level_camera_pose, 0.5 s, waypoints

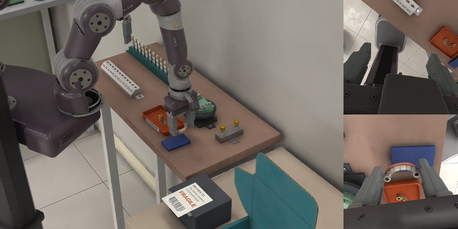R -6 1004 1350, 0 100 0, -79 0 -61, 58. L -220 808 1603, 0 100 0, 86 0 -50, 94. Base. Camera 1061, -2 58 82, 100 4 0
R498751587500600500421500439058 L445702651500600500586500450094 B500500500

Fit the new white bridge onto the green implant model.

R505737602499600500405500532053
